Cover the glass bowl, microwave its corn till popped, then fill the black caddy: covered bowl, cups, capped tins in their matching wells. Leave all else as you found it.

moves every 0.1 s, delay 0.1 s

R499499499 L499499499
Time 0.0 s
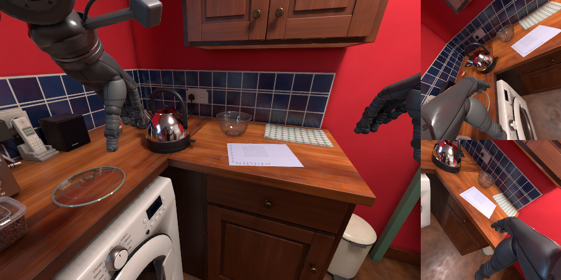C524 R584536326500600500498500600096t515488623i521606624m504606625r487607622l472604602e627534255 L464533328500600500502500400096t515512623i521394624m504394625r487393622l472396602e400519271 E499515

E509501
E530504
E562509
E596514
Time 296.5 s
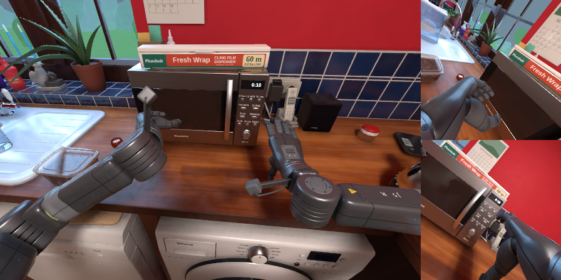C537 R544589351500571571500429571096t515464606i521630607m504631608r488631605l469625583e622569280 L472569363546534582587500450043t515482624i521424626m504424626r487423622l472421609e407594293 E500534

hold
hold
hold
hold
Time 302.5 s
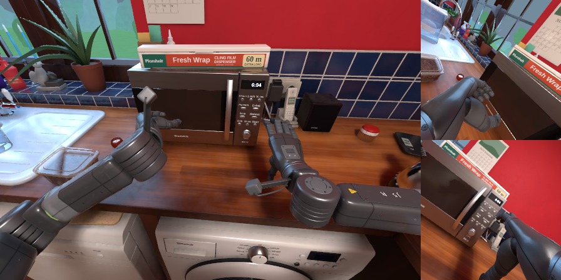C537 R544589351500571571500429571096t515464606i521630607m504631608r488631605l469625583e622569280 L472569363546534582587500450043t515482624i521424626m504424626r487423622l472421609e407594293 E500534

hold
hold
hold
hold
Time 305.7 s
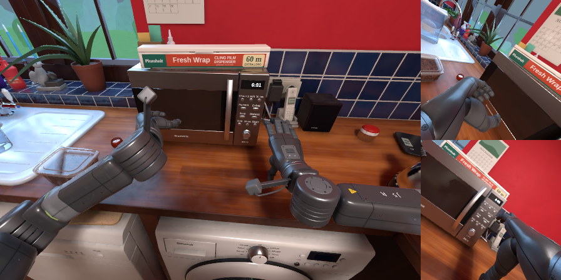C537 R544589351500571571500429571096t515464606i521630607m504631608r488631605l469625583e622569280 L472569363546534582587500450043t515482624i521424626m504424626r487423622l472421609e407594293 E500534

hold
hold
hold
hold
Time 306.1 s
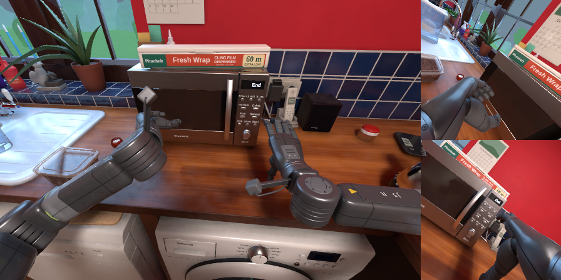C537 R544589351500571571500429571096t515464606i521630607m504631608r488631605l469625583e622569280 L472569363546534582587500450043t515482624i521424626m504424626r487423622l472421609e407594293 E500534

hold
hold
hold
hold
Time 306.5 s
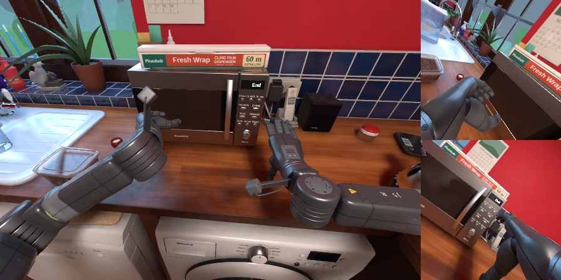C537 R544589351500571571500429571096t515464606i521630607m504631608r488631605l469625583e622569280 L472569363546534582587500450043t515482624i521424626m504424626r487423622l472421609e407594293 E500534

hold
hold
hold
hold
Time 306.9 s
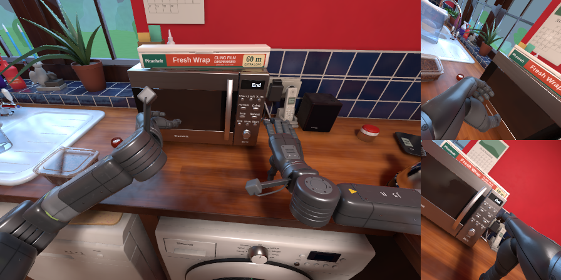C537 R544589351500571571500429571096t515464606i521630607m504631608r488631605l469625583e622569280 L472569363546534582587500450043t515482624i521424626m504424626r487423622l472421609e407594293 E500534

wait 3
R501497500501502504500t500502502i500497502m500498502r500498502l501498503 L511501500500502499500t500502500i500498500m500498500r500499500l500498500
R502495501501503508500t500508507i500492507m500492507r500492507l503493508 L524504503500504499500i500497500r500498500
R504494502502505512500t500512510i500488510m500488510r500488510l503490511 L538507505500506500500t500502500i500498500e524503510
R506492503502506515500i500488509m500488509r500488509l502490510 L547508507500508500500e528502512
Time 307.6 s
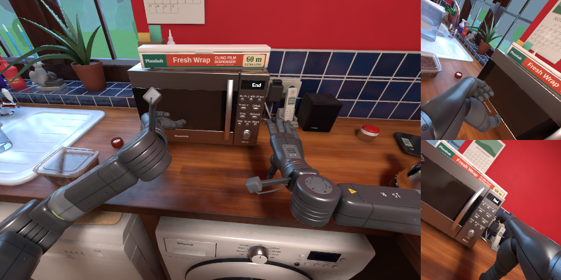C537 R545588352497570571507429570096t515468610i521625611m504626612r488626609l471621588e622570280 L478571364550534580585499447047t515484624i521422626m504422626r487422622l472419609e413595296 E500534

R506491503502507517500t500508506i500487509m500487509r500487509l501489509 L551509508501508500500e532503512
R506491503502507518500t500505503i500487508m500488508r500487508l500489509 L551510509500508500500e533503511
R505491503503507518500t500504502i500487507m500488506r500488506l500490507 L546507513500507500500e531500510
R504491503503508517500t500504502i500486504m500487503r500487503l500490506 L538504518500505500500e528497509
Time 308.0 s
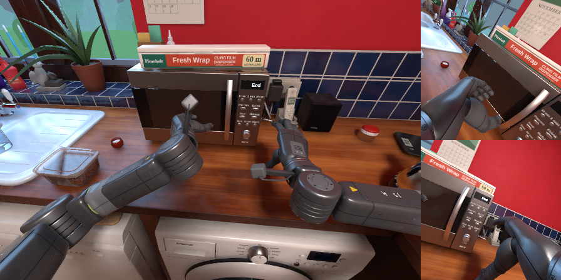C537 R547584354486565575535433565096t515479618i521608623m504609624r488608621l472606601e622572280 L502575369559534573578500437048t515484624i521422626m504422626r487421622l472419609e427596301 E500534

R504492503503508517500t500505503i500487502m500487501r500488501l501491505 L530502525501503500500e526494509
R504491503503507517500t500508504i500490500m500488500r500489500 L524500529e523492508
R504491503503507517500t500509504i500490500m500488500r500489500 L519499530500501499500e522491508
R504491503502507517500t500512503i500496500m500490500r500490500l500497502 L517498526e522491507
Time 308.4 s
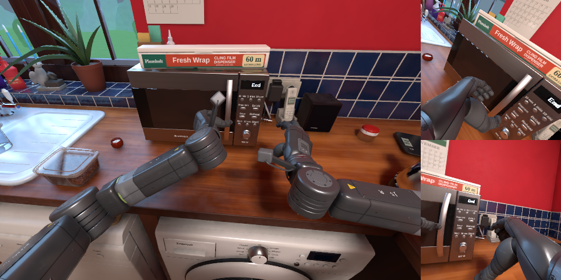C537 R549582355479558579555440559094t515485622i521594625m504595625r488595622l473598606e620575281 L513576379561534572576500435048t515484624i521422626m504422626r487421622l472419609e437593304 E500534

R504491503502507518500t500510502i500495500m500495500r500496500l500493503 L517498516e521492505
R504491503503508518500t500509501i500496500m500497500r500497500l500492503 L518498506
R504492503503508517500t500510500l500495502 L517498500
R504492503503507517500t500504501e494503505 L514499499
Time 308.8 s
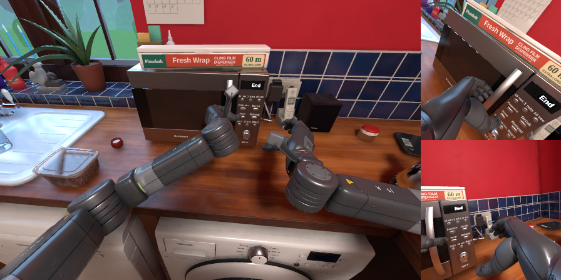C537 R551578357474549583574455550075t515498624i521587625m504587625r488588622l473590609e618578282 L521576385562534571576499435048t515484624i521422626m504422626r487421622l472419609e445591306 E500534

R504491504503507517500t500518501i500491500m500494500 L509498499
R504491504503507517500t500503500i499500500m500499500 L503499497
R503492503502507517500t500500499i500502500 L499499492500501500500
R504492502502507518500t500496499i500504500 L497499486500502500500r500501500
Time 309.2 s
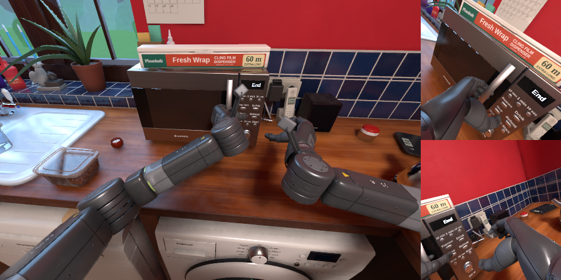C537 R553575359472539587588474540060t515509625i521583626m504584625r488587622l473589609e616579284 L524576385561534571576500435048t515484624i521420626m504422626r487420622l472418609e447591305 E500534

R504491502502507517500t500500499i500502500 L495498481500503500500r500502499
R503492501503507515500t500502500m500501500 L493498476500503500500i499505500r500505499e485505497
R501492499503505512500 L489498466500504500500i499507500r499509498e480507496
R499494498502503508500 L485498458500505500500i499508499r499510498e476510494
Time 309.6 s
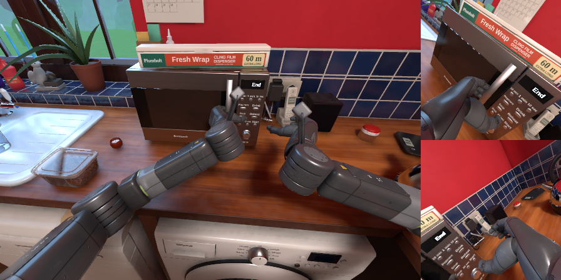C537 R555572360472530591595495530064t515507624i521586626m504586625r488587622l473589609e613582284 L522576378565534568572500431049t515485624i521420626m504421626r488419622l472418609e440593303 E500534

R492497499501499504500e495500505 L481499459500506500500i500501500r500501500e472511491
R482500500500496502500e493500506 L479500461500507500500r500498501e469510489
R471501499501492501500e490502508 L475500458500508500500i500499500l501502500e464509487
R463501496501490500500e485511509 L471500456500508500500e460508484
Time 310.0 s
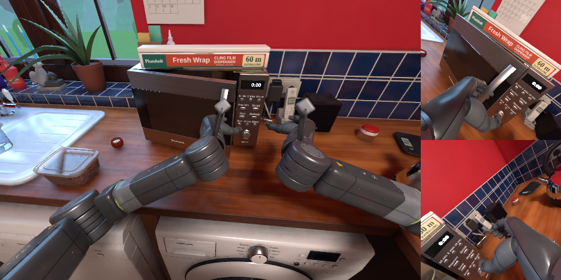C537 R550571361468527591594501533064t515507625i521586626m504586625r488587622l473589609e611583288 L515576362571534562566500425048t515485624i521423625m504421626r487422621l472418609e427598300 E500534

R462501494502489500500e482517509 L469499458500508500500i500499500l501502501e459506482
R465500495502490500500 L470499463500508500500e460504481
R473500496501492500500 L476499471499506500500e467502484
R482499498501495500500 L484499481499504500500l500502500e478500488
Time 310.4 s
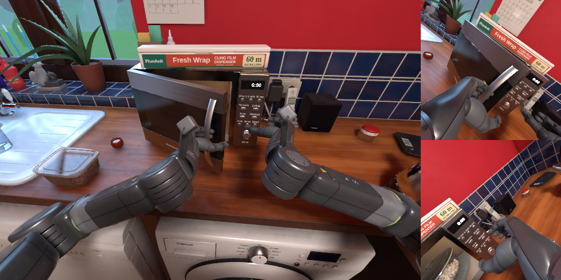C537 R535572360455525586589500546064t515507625i521586626m504586625r488587622l473589609e605587292 L503576345577534554557500418048t515485624i521422625m504421626r487421622l473419610e412599293 E500534

R492500498 L493499490e488500494
R498500499 L499499496500501500500
hold
L501499499l499502500
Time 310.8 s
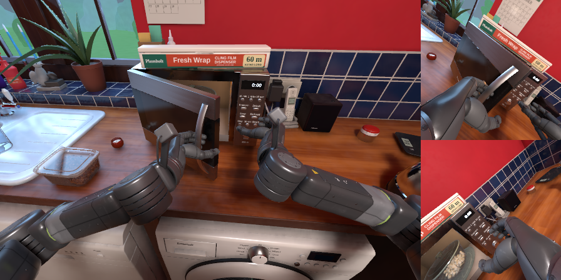C537 R532572359453524585587500549064t515507625i521586626m504586625r488587622l473589609e603587292 L500576342578534552555500417048t515485624i521422625m504421626r487421622l473418609e409599291 E500534

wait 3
R501499498 Ll500503500
hold
hold
R500499499
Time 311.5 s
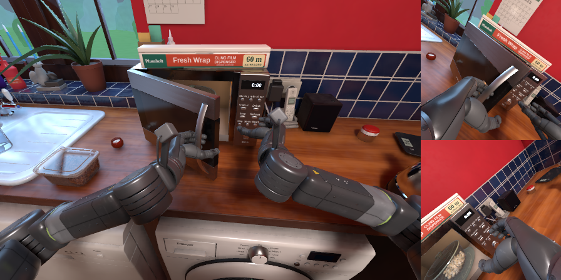C537 R532572359453524585587500549064t515507625i521586626m504586625r488587622l473589609e604587292 L500576342578534552555500417048t515485624i521422625m504421626r487421622l472419609e409599291 E500534

hold
R498499502500498500500t500494500i500506500m500506500r500506500l500505498 L496499501
R493499507500497500500t500488500i500512500m500512500r500511500l500509497 L488499505
R490499510500496500500t500484499i500515500m500516500r500516500l500511495 L483492506l500502501
R487499512500495500500t500483497i500517497m500518499r500514498l499514492 L484480504l500499500
R488499512500495500500t500483494i500516494m500518495r500516495l499516490 L488466499l500498500e494479509
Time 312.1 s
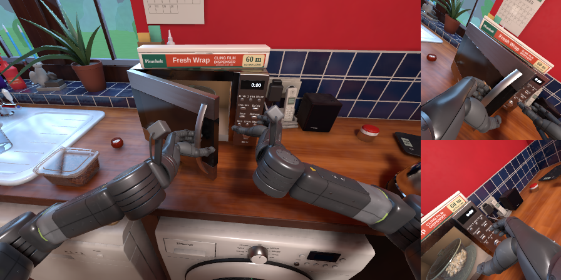C537 R529572363449525582585500553092t515494624i521601626m504600626r488601622l473598605e602588293 L496574344579534552555500417048t515485624i521422625m504421626r487421622l472421609e405597290 E500534

R489499512500496500500t500484492i500517490m500518491r500513494l499517488 L492455496e499471516
R489499512500496500500t501487493r500511494l500511492 L495447495e504466520
R489499511500495500500t499493495r500509495 L497445495e509465520
R488498510500495500500t500497498 L497445496e511464519
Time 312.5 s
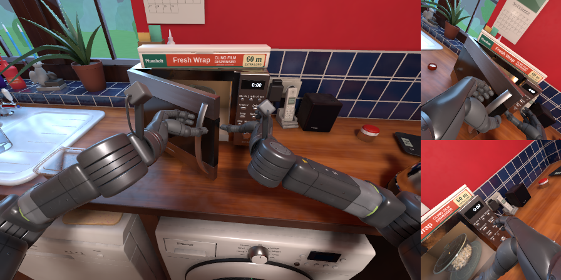C537 R524572368444525579581500558096t516475616i521618616m504620617r488616615l472616593e600587295 L493556343579534552555500417048t515485624i521422625m504421626r487421622l473419609e406584297 E500534

R486498509501495500500l500501499 L496445496e510463516
R482499505501495500500 L489449496500499500500e503464510
R477499499500495500500 L478452494501498500500
R468500491500493500500 L466461492501497500500
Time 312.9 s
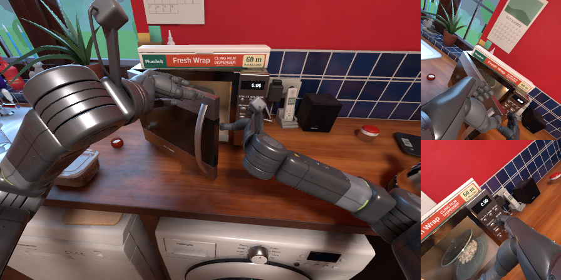C537 R517572371438524575577500564096t515474615i521620615m504621617r488621613l472617593e596587297 L489534342578534552556500417048t515485624i521422625m504421626r487421622l473419609e407569301 E500534

R459500483500492500500e479503510 L457470490500496500500
R451500476500491500500e473503512 L453477490500495499500
R449499475500492500500t500499499e467503513 L454481490500495499500
R448500475500494500500e463503513 L462485492500496500500
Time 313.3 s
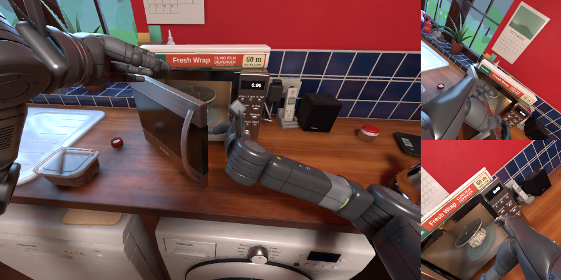C537 R499572364430524567569500572096t515474615i521620615m504621616r488621613l472617593e586589302 L472522339575533557561499421048t515485624i521422625m504421626r487421622l473419609e398564296 E500534

R448499476500495500500e458502512 L473488494
R448499478500495500500e457501510 L485492496500499500500
R449499481500495500500e456500508 L495496498500499500500
R447499484500494500500e455498506
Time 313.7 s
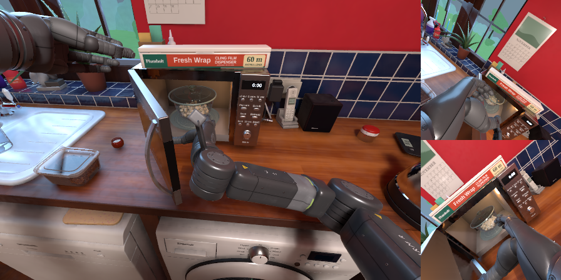C537 R477573355425525561563500578096t515474615i521620615m504621616r488621613l472617593e568589306 L461518337573534559563499422048t515485624i521422625m504421626r487421622l473419609e393563292 E500534

R446499487500494500500e454497503
R445499490500495501500e454493502
R445498493500495501500e457479504
R448498496500496500500e462467505
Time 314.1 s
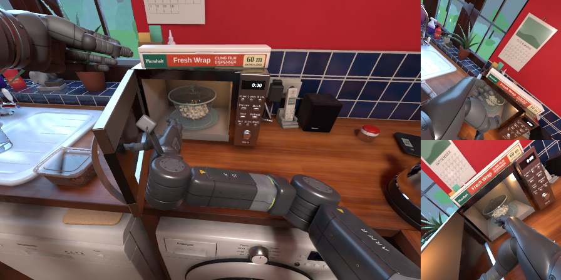C537 R454573350420524555557500582096t515474615i521620615m504621616r488621613l472617593e549585307 L461518337573534560564499423048t515485624i521422625m504421626r487421622l473419609e393563292 E500534

R456498499500496500500e468464504
R464499501500496500500e473473501
R470499502500496500500e476484498 L502499499
R474498503500497500500
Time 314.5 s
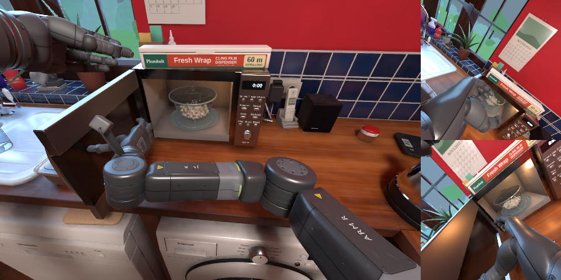C537 R434573350417524550552500586096t515474615i521620615m504621616r488621613l472617593e537574308 L462518337573534560564499423048t515485624i521422625m504421626r487421622l473419609e394563292 E500534

R477499503500497500500
R484498501
R494498500
hold
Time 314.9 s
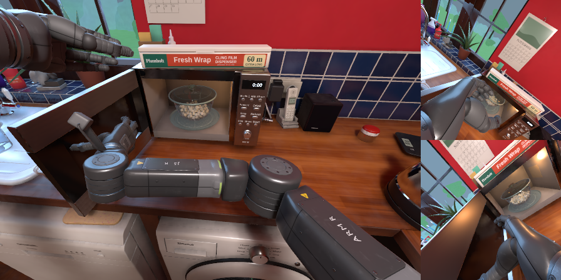C537 R426572351416524548549500587096t515474615i521620615m504621616r488621613l472617593e531573306 L461518337573534560563499423048t515485624i521422625m504421626r487421622l473419609e394563292 E500534

R502499499
hold
hold
hold
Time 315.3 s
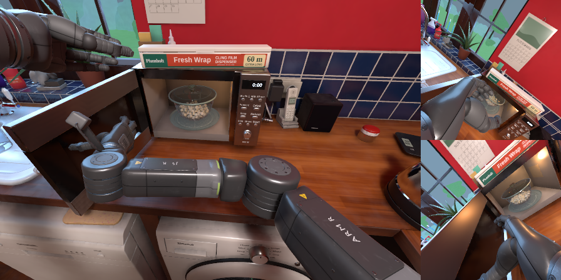C537 R426573351416524548549500587096t515474615i521620615m504621616r488621613l472617593e531573306 L461518337573534560563499423048t515485624i521422625m504421626r487421622l473419609e394563292 E500534

L502499498
hold
hold
hold
R512501501 Lt500503500i500497500m500497500r500497500l500497500
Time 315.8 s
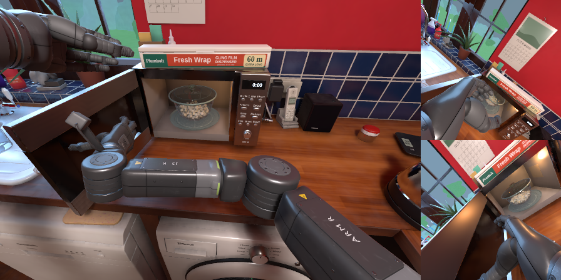C537 R427573351416524548549500587096t515474615i521620615m504621616r488621613l472617593e531573306 L462518337573534560563499423048t515485624i521422625m504421626r487421622l473419609e394563293 E500534

R523504503500501500500e519501506 Lt500508500i500492500m500492500r500492500l500492500
R537507506500503500500e530505507 Lt500514500i500487500m500487500r500486500l500490499
R544509507500503500500e536508507 L503500500t500517500i500483500m500484500r500484500l500488497
R550511508500503500500 L502509503501500500500t500518500i500484500m500482500r500482500l500488495
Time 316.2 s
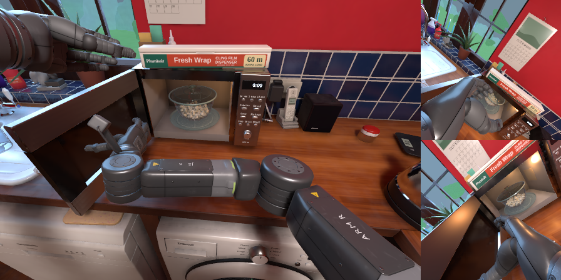C537 R440576353417525550552500585096t515474615i521620615m504621616r488621613l472617593e543576309 L462518337573534560563499423074t515497624i521409626m504409626r487408622l472409608e394563293 E500534

R550511507500504500500e541525500 L502521507501501500500t501518497i500483497m500482498r500486498l500488495
R550510508500504500500e539535493 L501534513501502499500t501517494i500484494m500482495r500483495l500487493
R550512508500504500500 L501543517501502498500t500516492i500483490m500485492r500483492l500486491
R550511508501504500500 L501548518501502498500t499513493i500487492m500488493r500486493
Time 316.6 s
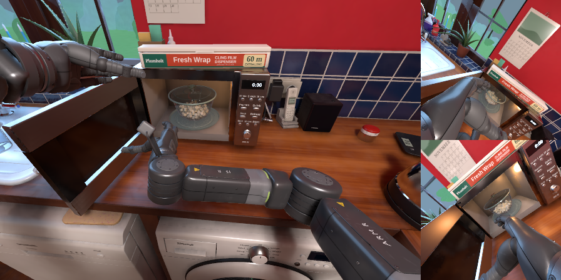C537 R460581357420525555556500583096t515474615i521620615m504621616r488621613l472617593e560587307 L462531342575532558562499421096t515519619i521388620m504387621r487387618l473393600e391575288 E500534

R551511508500504501500 L502550519501502499500t498507495m500493495e490539475
R551511508500503501500e541520485 L503550519502502499500t500503498l499495496e492536474
R550511508500503500500e537529478 L502549520502502498500l499495496e495534474
R548511507500503500500 L502549520e498532476
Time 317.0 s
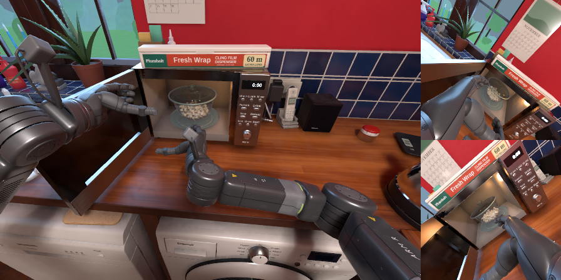C537 R481586361423525558560500580096t515474615i521620615m504621616r488621613l472617593e577595301 L463552351577529557559500419096t515526615i521380615m504380617r487380613l472385594e387591277 E500534

R544509507501504500500 L501550520501501498500e500529477
R533507505 L502550520501502498500
R522504503500502500500 L502549519501502498500
R512501501 L502547518502502498500
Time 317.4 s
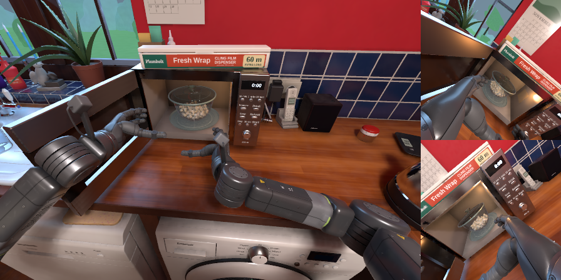C537 R495590364425524561563500577096t515474615i521620615m504621616r488621613l472617593e588598296 L463574360580526555557499418096t515526615i521380615m504380616r487379613l472384593e388602269 E500534

L502544517
L501533513501501499500e506513492
R500499499 L501522508
L500510503
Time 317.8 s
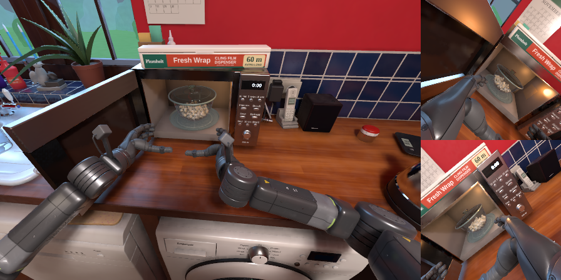C537 R496590364425525562564500577096t515474615i521620615m504621616r488621613l472617593e589598296 L463589365581524554555500417096t515526615i521380615m504380616r487379613l472384593e391609264 E500534

hold
L501498499
hold
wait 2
L501498499e505506500
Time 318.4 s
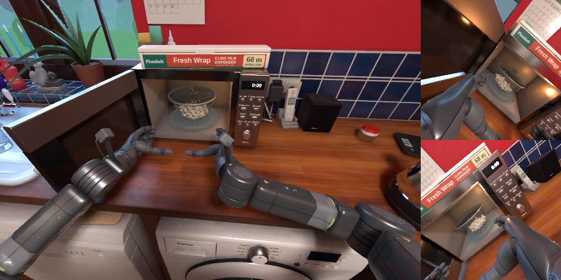C537 R496590364425525562564500577096t515474615i521620615m504621616r488621613l472617593e589598296 L463590366581524554555500417096t515526615i521380615m504380616r487379613l472384593e391610264 E500534

Le515517498
Le525526496
Le531529496
Le535529496
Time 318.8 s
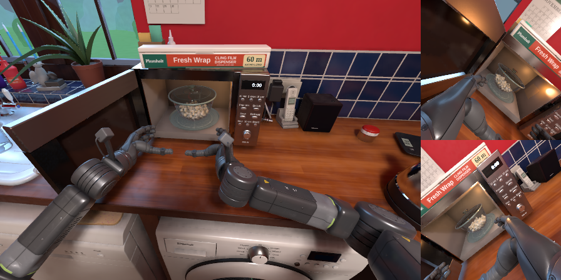C537 R496590364425525562564500577096t515474615i521620615m504621616r488621613l472617593e589598296 L463589366581524554555500417096t515526615i521380615m504380616r487379613l472384593e400618263 E500534

Le538527497
Le540524498
Le544522499
Le546519500
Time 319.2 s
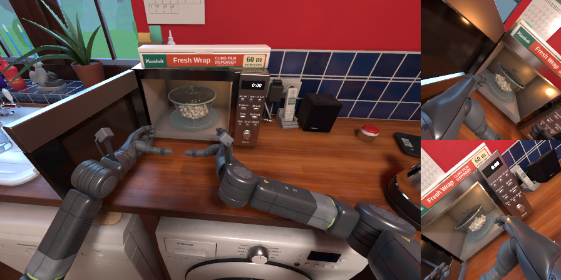C537 R496590364425525562564500577096t515474615i521620615m504621616r488621613l472617593e589598296 L463589366581524554555500417096t515526615i521380615m504380616r487379613l472384593e416629262 E500534

Le549516501
Le538510501
L501499499
hold
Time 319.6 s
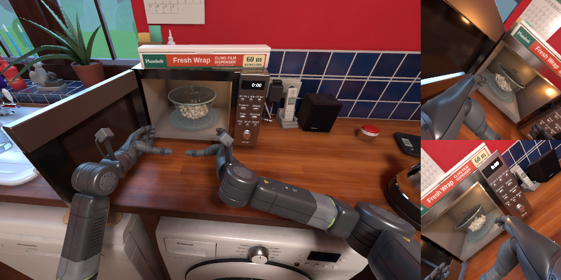C537 R496590364425524562564500577096t515474615i521620615m504621616r488621613l472617593e588598296 L463589366581524554555500417096t515526615i521380615m504380616r487379613l472384593e431633262 E500534

hold
hold
R499499511 L503498510e495495509
R498498524 L505498524e491490518
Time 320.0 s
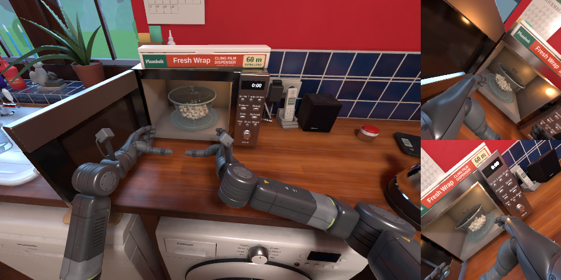C537 R496590364425525562564500577096t515474615i521620615m504621616r488621613l472617593e588598296 L463590366581524554555500417096t515526615i521380615m504380616r487379613l472384593e430633264 E500534

R496498539 L507498539e497485528
R496499548500499500500 L508499547e498480533
R497498554 L509499552e497475537
R499498556 L506498555e501473538
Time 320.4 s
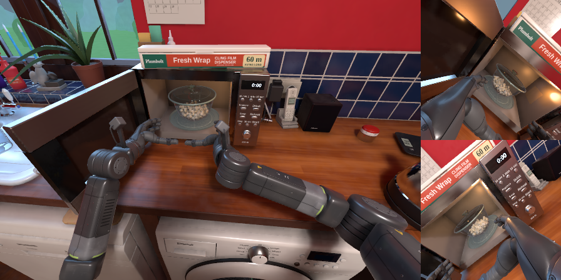C537 R494590384425524561563500578096t515474615i521620615m504621616r488621613l472617593e583593300 L467589386581524553555500417096t515526615i521380615m504380616r487379613l472384593e428624276 E500534

R500498555 L505498555e506471538
R502498553 L505498553e502466537
R503497548 L503498547e501466532
R503497541 L501498540e506468527
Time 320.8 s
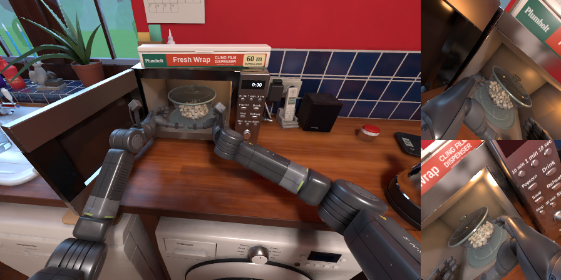C537 R494589404424524561563500578096t515474615i521620615m504621616r488621613l472617593e572587305 L469589406581524553555500416096t515526615i521380615m504380616r487379613l472384593e429611291 E500534

R502498533 L501498532e510473522
R502498527 L502498526e510475519
R502499524 L503499524e510475518
R502498523 L503498523
